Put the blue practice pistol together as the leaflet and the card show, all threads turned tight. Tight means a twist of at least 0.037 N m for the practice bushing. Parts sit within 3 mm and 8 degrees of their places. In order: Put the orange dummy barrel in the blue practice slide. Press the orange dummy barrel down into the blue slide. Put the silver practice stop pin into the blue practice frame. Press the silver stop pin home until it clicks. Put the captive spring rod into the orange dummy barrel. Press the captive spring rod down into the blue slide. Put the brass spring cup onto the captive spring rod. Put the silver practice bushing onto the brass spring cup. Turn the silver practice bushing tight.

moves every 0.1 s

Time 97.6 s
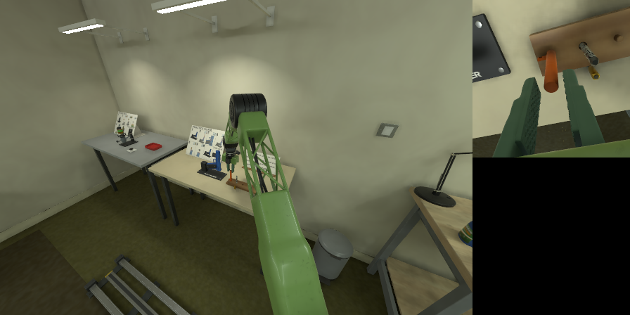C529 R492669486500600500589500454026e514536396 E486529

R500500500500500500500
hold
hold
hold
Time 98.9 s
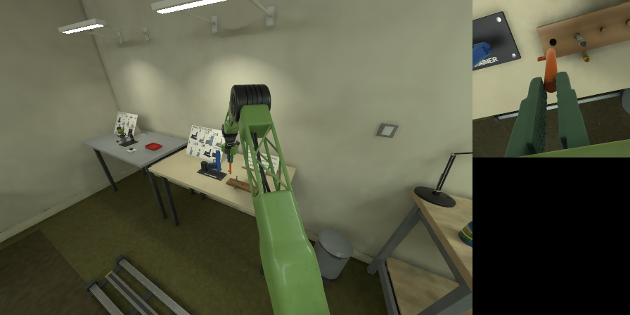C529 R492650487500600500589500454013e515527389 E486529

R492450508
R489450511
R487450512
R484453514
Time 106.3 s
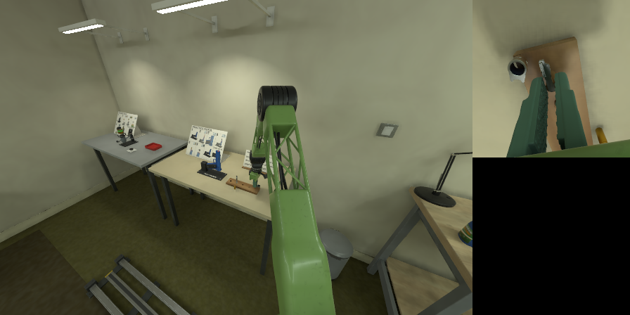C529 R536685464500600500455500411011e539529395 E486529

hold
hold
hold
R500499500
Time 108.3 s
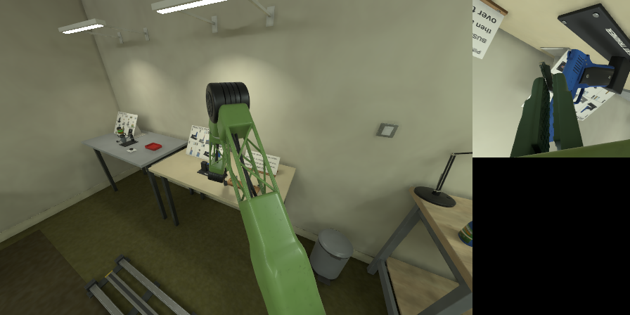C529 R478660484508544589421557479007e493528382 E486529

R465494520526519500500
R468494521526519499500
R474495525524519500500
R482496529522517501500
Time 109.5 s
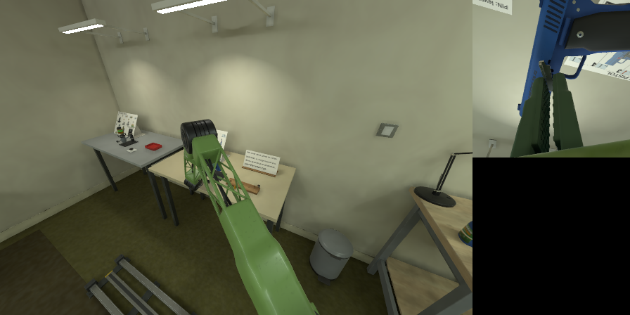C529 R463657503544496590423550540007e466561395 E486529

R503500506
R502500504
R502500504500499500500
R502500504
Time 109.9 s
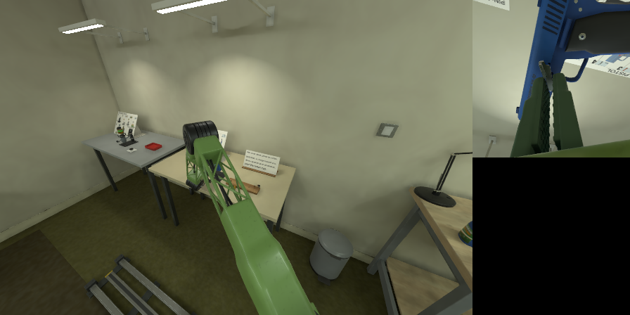C529 R464656505543493590423550540007e468562396 E486529

R502500502
hold
hold
R501499502501501502500
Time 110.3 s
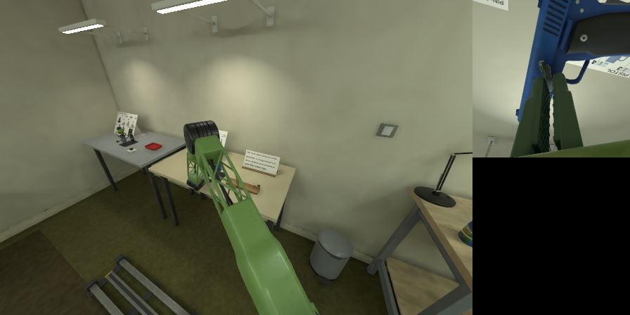C529 R464656506542493590423550540007e468562396 E486529

R502499504502501504500
R502499505505500509500
R502499504508500514500
R502499505510500517500
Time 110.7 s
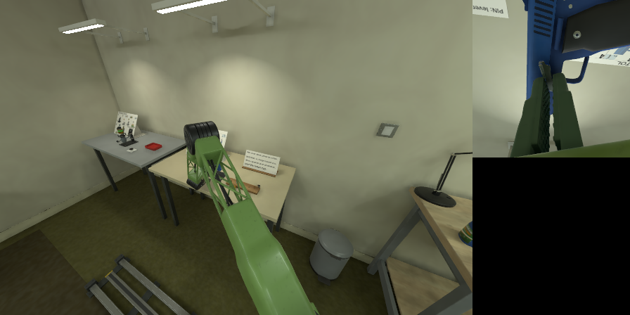C529 R465656507544493589416533544007e468563397 E486529

R502499505511500519500
R502499505511499520500
R502499504510499519500
R501499502507500512500
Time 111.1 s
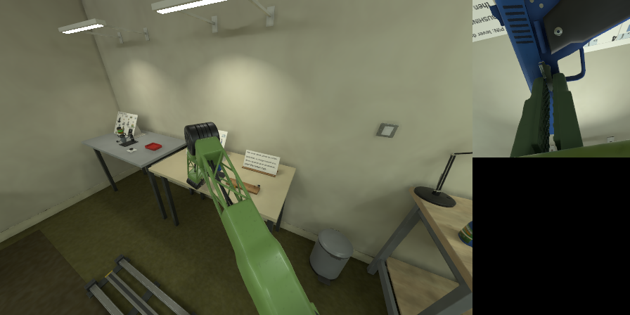C529 R465657508546493589411502546007e468564398 E486529

R501499502
hold
hold
R501499501500500500513
hold
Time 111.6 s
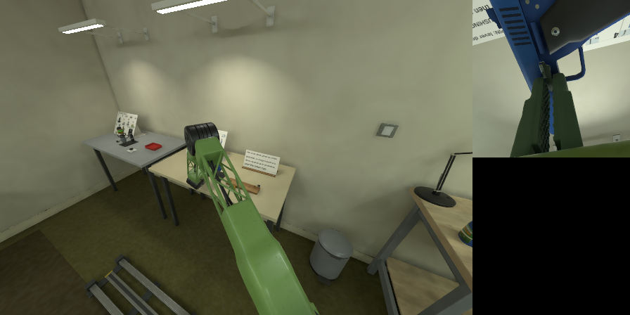C529 R465657508546492588411500546007e468564398 E486529

hold
hold
R497500498498500501500
R493501493494500503500
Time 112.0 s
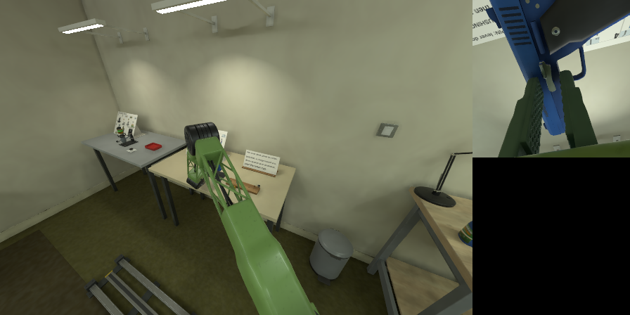C529 R465656508546494588411500546020e468564397 E486529

R491498494494500503500
R490493502
R493493509
R499495510
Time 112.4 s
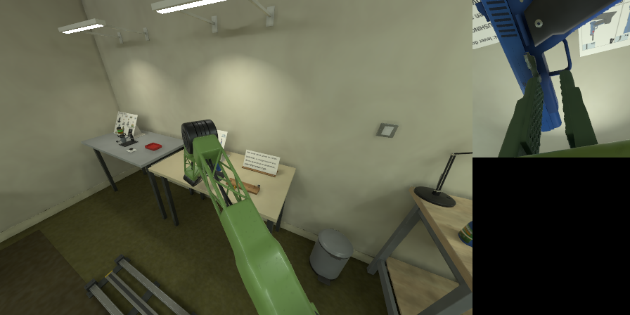C529 R461654509546500589411500546020e467561395 E486529

R505499510
R507500511
R506500512
R505500510500499500500
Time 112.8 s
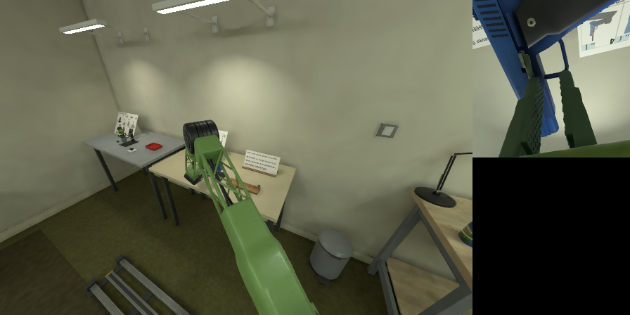C529 R463654512547500588412500547019e468561396 E486529

R502500503
R499500498
R498501491
R498503484
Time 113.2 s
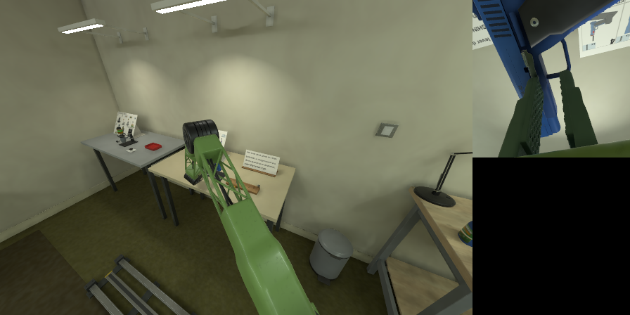C529 R462654510546500589411500546020e468561395 E486529

R499504482
R501504485
R503504490
hold
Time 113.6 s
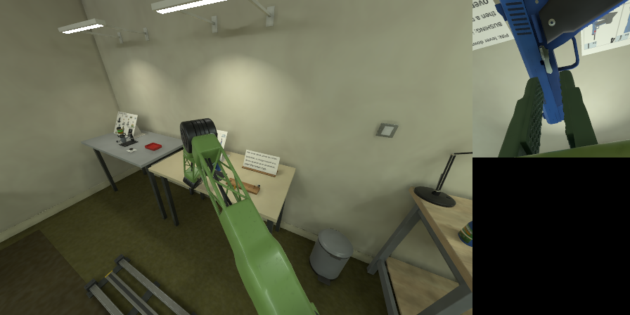C529 R462656503546500589411500546020e466559393 E486529

hold
hold
R504501495495497499500
R508503491490492498500
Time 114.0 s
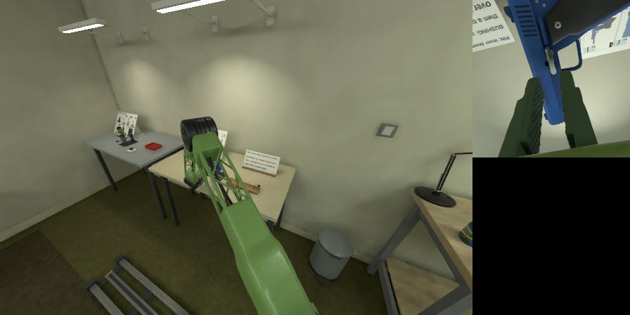C529 R463657502544502590410502544020e467557392 E486529

R511502491484486498500
R510505493479482497500
R511504492478480496500
R511506491477478496500
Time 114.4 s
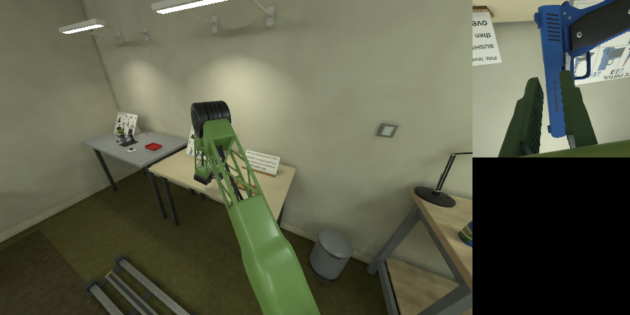C529 R468659498518530594402517514020e480541388 E486529

R513506491476478495500
R514504490477478494500
R516505490477477492500
R518504490478477491500
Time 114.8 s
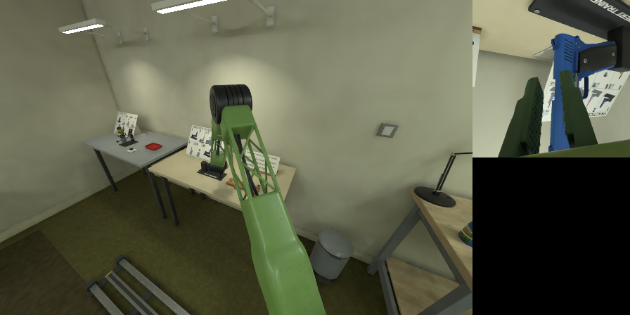C529 R475661494494559581407527474020e498528384 E486529

R519503490479478489500
R520504490480479487500
R521504489480478487500
R520503490481478488500
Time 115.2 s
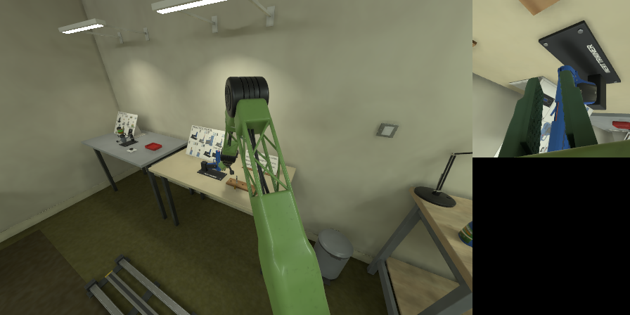C529 R483663490486579560424530442020e511522383 E486529

R519502491483478489500
R517502492484478491500
R517503492484478492500
R519503491483478490500
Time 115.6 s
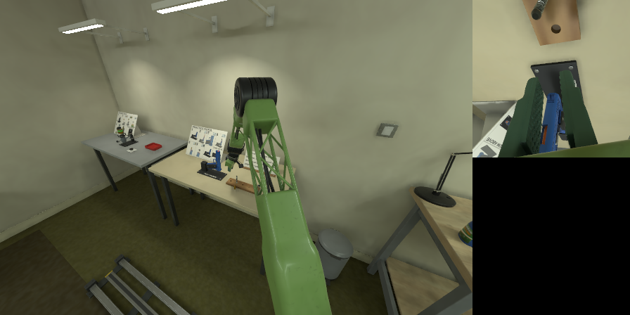C529 R491664486484593533453522415020e519522385 E486529

R521504490482478488500
R523506491482479486500
R522509493485484488500
R517511495489491492500
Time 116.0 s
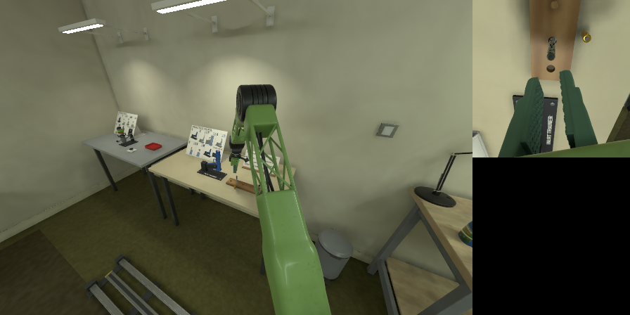C529 R502667481497600504485503401020e520528391 E486529

R511510497494496495500
R504505500498498498500
hold
hold
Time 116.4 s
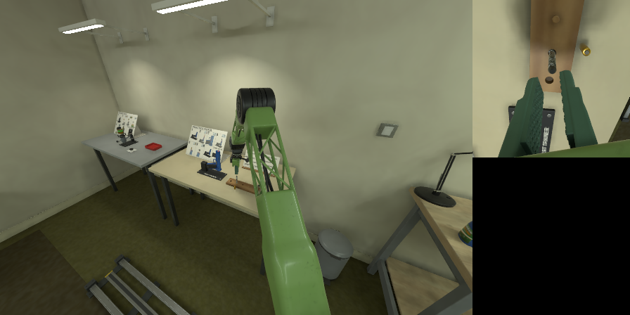C529 R504669481500600500487500401020e520531394 E486529

hold
hold
R500507500
R500513499
R500516499
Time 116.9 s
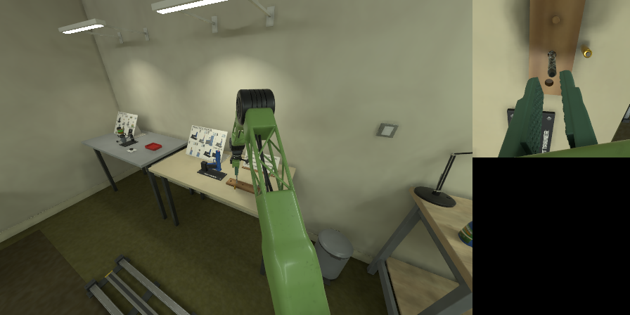C529 R504672481500600500487500401020e520532395 E486529

R500514499
R500512500
R500510500
R500506500
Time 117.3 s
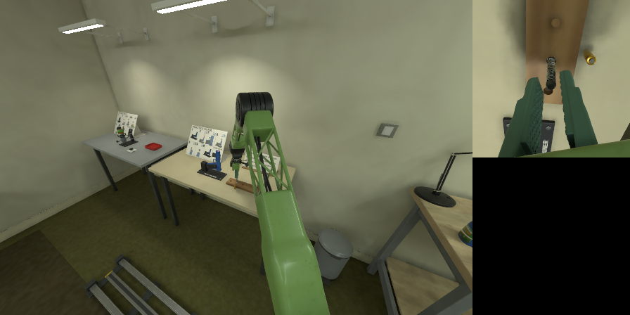C529 R504677480500600500487500401020e520535397 E486529

hold
hold
hold
R500500500500500500480
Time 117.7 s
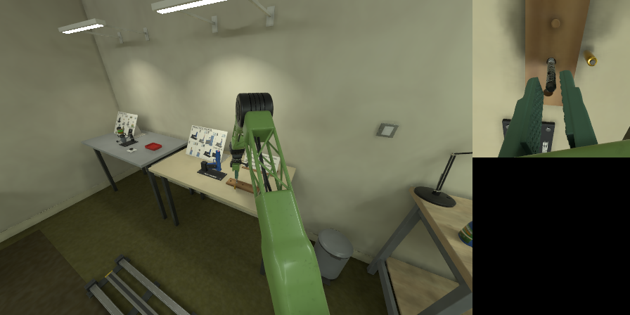C529 R504678481500600500487500401020e520535397 E486529

hold
hold
hold
hold
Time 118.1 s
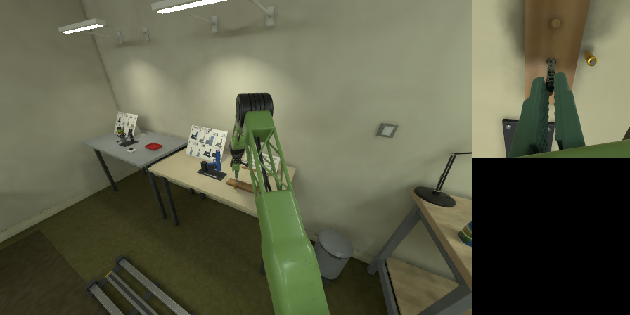C529 R504678480500600500487500401009e520535397 E486529

hold
R500495500
R500487500
R500476500500498500500
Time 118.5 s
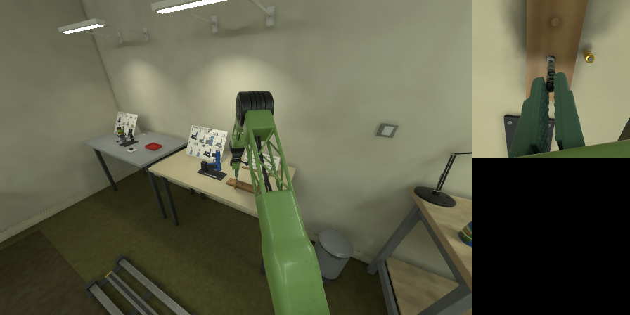C529 R504675480500600500487500401009e520534396 E486529

R499466501500494500500
R496458503501488499500
R491451506501480498500
R487447510502476498500
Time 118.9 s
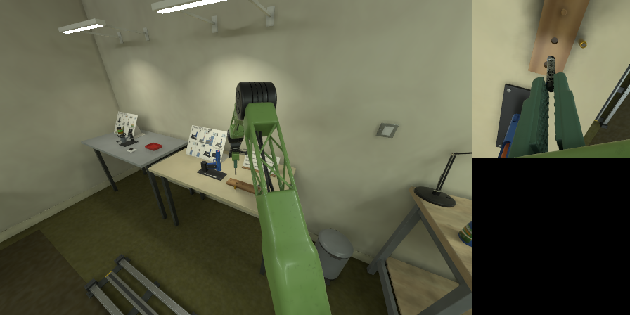C529 R501654483501600502511502401009e520526389 E486529

R484448513502474498500
R480450516502474498500
R475453518501474498500
R473455519501475498500
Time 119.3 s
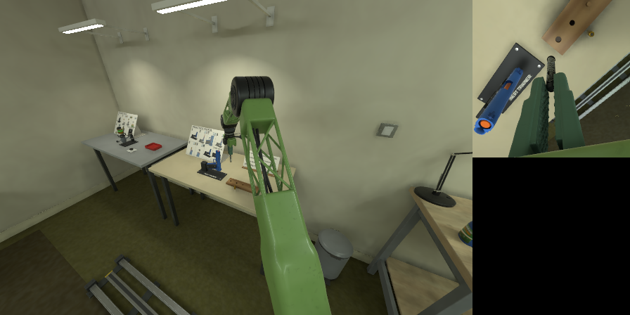C529 R491632490503600505549503413009e516522384 E486529

R471458521502475497500
R467461523502475497500
R464465526501475497500
R462476528501476497500
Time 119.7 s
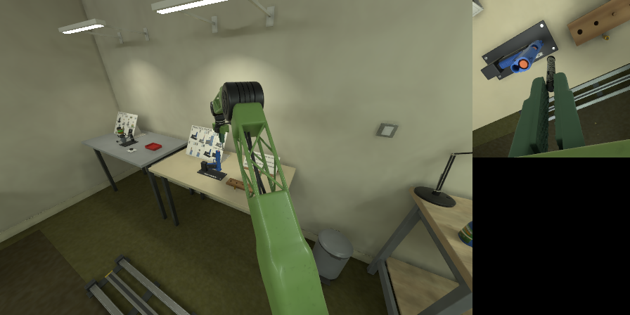C529 R476615500505600509578502438009e508526386 E486529

R461490528501479497500
R469504522501485498500
R483516513501493499500
R495515505501498500500
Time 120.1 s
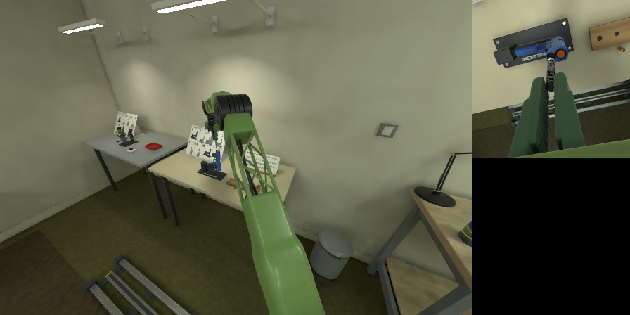C529 R465617507506599511589500453009e500536393 E486529

R499509501
hold
hold
hold
R500504500
